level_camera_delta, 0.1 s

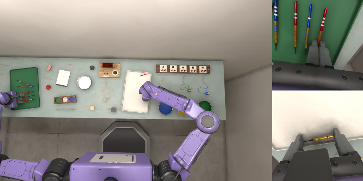R 75 1149 124, 0 100 0, 11 0 99, 75. L -727 1153 76, -1 100 0, 13 0 -99, 6. Base. Camera 1169, 1 99 13, 100 -1 0

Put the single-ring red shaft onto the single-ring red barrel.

R491501500500500500497 L500500500500500500494 B500500500
